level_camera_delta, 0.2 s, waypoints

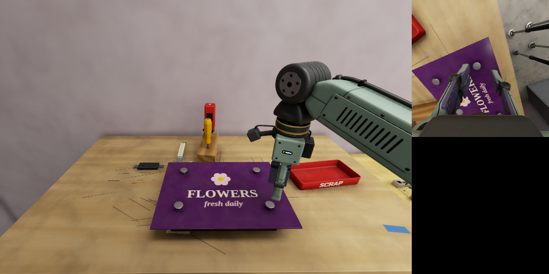R 173 321 345, 0 100 0, -37 0 -93, 44. Base. Camera 477, 0 48 88, 100 0 0

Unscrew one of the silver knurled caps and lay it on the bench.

R500500500500501500500 B500500500
